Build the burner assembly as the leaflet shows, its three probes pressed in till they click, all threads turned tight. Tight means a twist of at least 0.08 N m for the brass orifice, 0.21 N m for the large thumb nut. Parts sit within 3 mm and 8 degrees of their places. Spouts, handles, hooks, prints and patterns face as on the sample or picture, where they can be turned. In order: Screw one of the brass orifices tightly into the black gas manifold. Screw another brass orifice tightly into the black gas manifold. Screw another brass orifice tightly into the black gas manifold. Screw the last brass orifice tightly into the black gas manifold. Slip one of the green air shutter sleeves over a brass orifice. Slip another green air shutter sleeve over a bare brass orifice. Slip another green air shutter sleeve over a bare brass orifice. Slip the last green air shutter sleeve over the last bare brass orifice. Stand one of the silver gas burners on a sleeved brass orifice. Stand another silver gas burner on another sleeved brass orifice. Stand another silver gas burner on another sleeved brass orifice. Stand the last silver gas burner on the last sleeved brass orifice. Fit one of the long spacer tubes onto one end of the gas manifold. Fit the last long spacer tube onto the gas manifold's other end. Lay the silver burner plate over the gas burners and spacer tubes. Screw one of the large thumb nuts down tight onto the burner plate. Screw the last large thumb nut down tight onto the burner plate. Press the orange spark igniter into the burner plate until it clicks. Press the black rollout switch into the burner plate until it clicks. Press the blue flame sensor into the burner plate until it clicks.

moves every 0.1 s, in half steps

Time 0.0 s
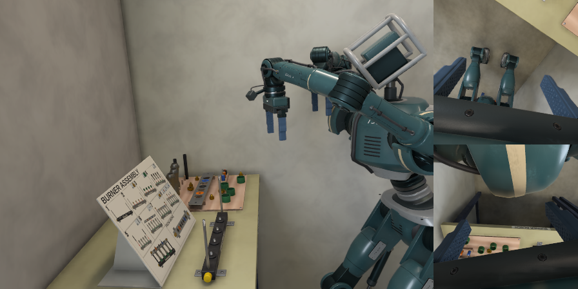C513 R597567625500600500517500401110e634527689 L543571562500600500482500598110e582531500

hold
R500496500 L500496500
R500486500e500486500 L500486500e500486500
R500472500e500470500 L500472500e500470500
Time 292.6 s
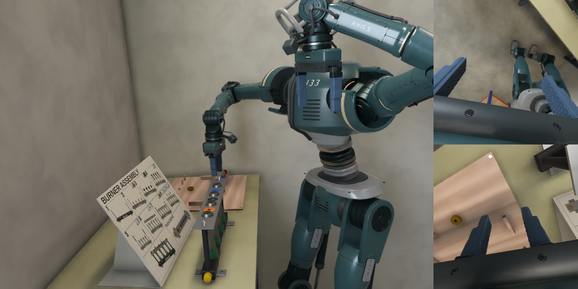C513 R492617618500600499469499405046e515546685 L556536474500600500460500592110e614515443

R504552595500450500500
R504554593500450500500
R504554593502450500500
R506554593502450500500
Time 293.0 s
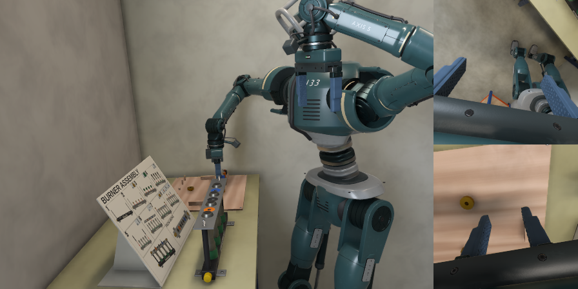C513 R493628638499600499505499400046e529540693 L556536474500600500460500592110e614515443

R507554592500450500500
R506550587500452500500e532486511
R503548579500458500500e521494507
R502540549500472500500
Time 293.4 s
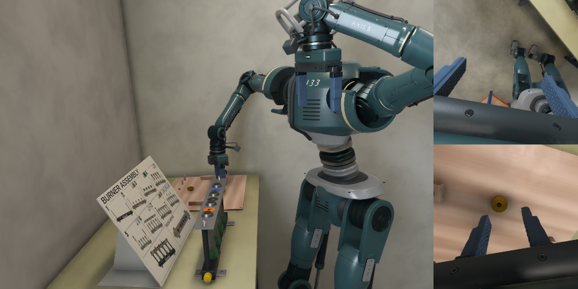C513 R494639655499600498536498407046e536537696 L556536474500600500461500592110e614515443

R501532523
R501518506502496500500
hold
R500500498
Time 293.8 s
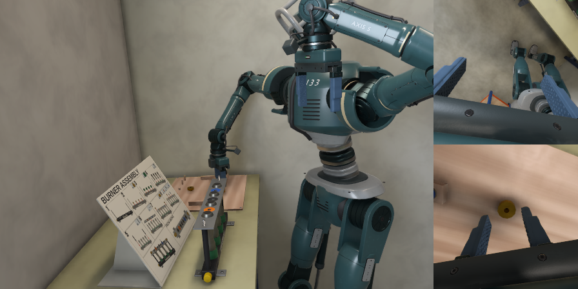C513 R494642657499600499539499408046e535537696 L556536474500600500460500592110e614515443

hold
hold
hold
R500516498
R500532498
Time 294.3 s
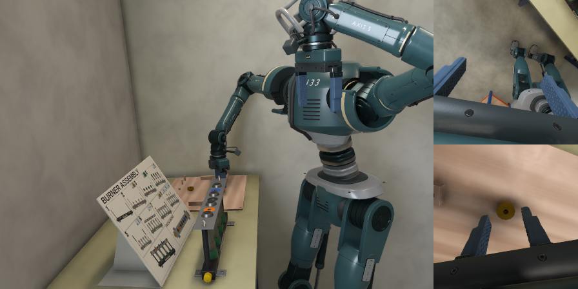C513 R494644656499600499539499408046e534538695 L556536474500600500460500592110e614515443

R500536500
R498530500
R500520500
R500510500
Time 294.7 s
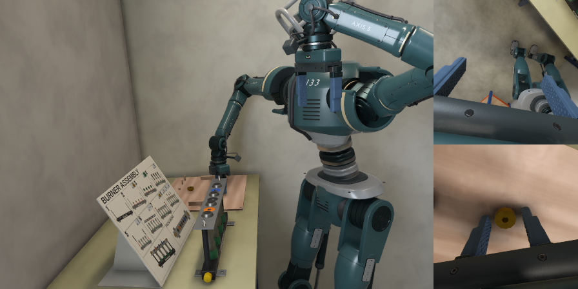C513 R494650656499600499539499408046e530541694 L556536474500600500460500592110e614515443

hold
hold
R500500500500500500460
R500500500500500500460
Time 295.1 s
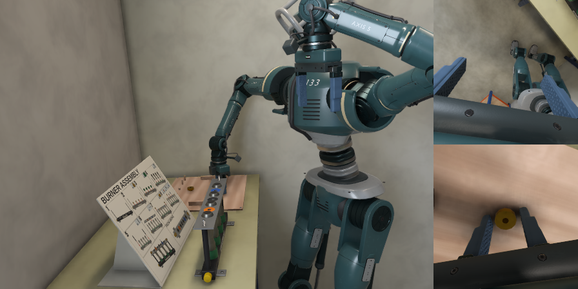C513 R494650657499600499539499408036e530541694 L556536474500600500460500592110e614515443

R500500500500500500460
hold
hold
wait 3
R500484498
